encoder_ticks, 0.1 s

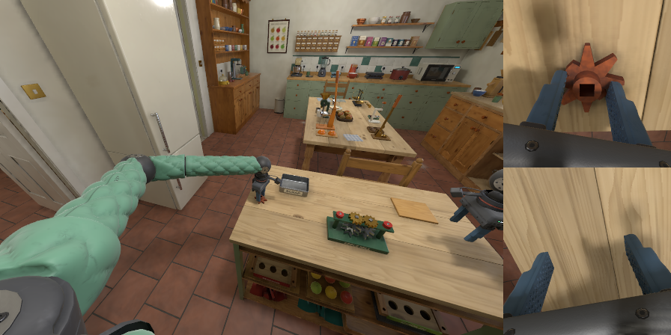R joints 47 70 -46 102 77 -95 115, 716 -563 975, 0 0 -100, 100 1 0, 70. L joints 72 41 -90 95 75 -79 -48, 796 183 824, 0 0 -100, -97 24 0, 40. Torso joints 724. Base. Camera 147 24 1499, 77 25 -58, 31 -95 0
2584,2847,1526,3205,2926,966,3356,70,2863,2514,1028,3132,2897,1145,1502,40,724,0,0,2048

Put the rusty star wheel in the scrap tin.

2584,2847,1526,3205,2926,966,3356,70,2863,2514,1028,3131,2898,1145,1501,0,724,0,0,2048
